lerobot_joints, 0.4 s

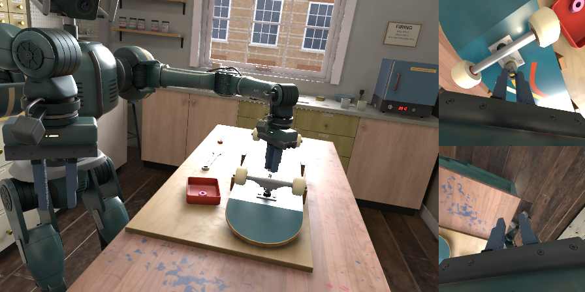R joints 125 46 -125 80 -65 87 -122, 520 -327 238, 0 0 -100, -53 -85 0, 26. L joints 90 36 -86 64 -92 94 99, 583 268 144, -1 0 -100, -94 34 1, 16. Torso joints 417. Base. Camera 946 -551 492, -53 78 -32, 81 58 10
{"right_j1.pos": 125.4, "right_j2.pos": 45.9, "right_j3.pos": -125.1, "right_j4.pos": 79.9, "right_j5.pos": -65.1, "right_j6.pos": 87.0, "right_j7.pos": -122.1, "right_grip.pos": 23, "left_j1.pos": 89.9, "left_j2.pos": 35.7, "left_j3.pos": -85.7, "left_j4.pos": 64.3, "left_j5.pos": -91.5, "left_j6.pos": 94.5, "left_j7.pos": 98.9, "left_grip.pos": 14, "t1.pos": 417.2, "forward.pos": 0.0, "left.pos": 0.0, "turn_left.pos": 0.0}

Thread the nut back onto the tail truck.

{"right_j1.pos": 125.4, "right_j2.pos": 45.9, "right_j3.pos": -125.1, "right_j4.pos": 79.8, "right_j5.pos": -65.1, "right_j6.pos": 87.0, "right_j7.pos": -122.2, "right_grip.pos": 23, "left_j1.pos": 89.6, "left_j2.pos": 35.4, "left_j3.pos": -85.8, "left_j4.pos": 64.0, "left_j5.pos": -91.7, "left_j6.pos": 94.1, "left_j7.pos": 98.8, "left_grip.pos": 0, "t1.pos": 417.2, "forward.pos": 0.0, "left.pos": 0.0, "turn_left.pos": 0.0}
